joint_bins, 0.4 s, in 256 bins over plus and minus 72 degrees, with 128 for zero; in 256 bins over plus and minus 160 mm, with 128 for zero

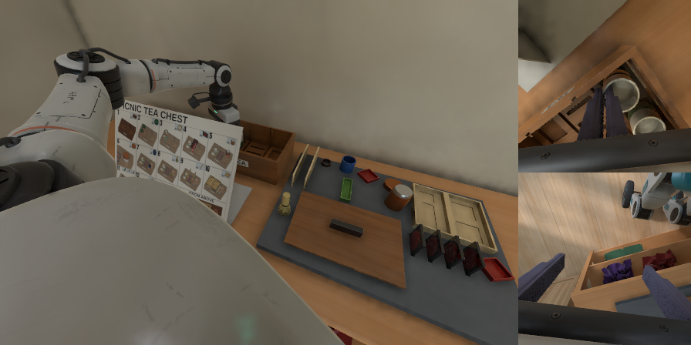R joints 14 99 24 131 -56 111 -131, 250 -351 302, 0 0 -100, 0 100 0, 128. L joints 100 75 -114 69 98 -77 -13, 436 594 70, 0 0 -100, 9 100 0, 5. Torso joints 359. Base. Head 49 44. Camera 124 62 532, 47 54 -69, 75 -66 0

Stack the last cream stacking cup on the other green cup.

128 128 128 128 128 128 128 255 126 127 128 127 129 130 128 40 128 128 128 128 128 128
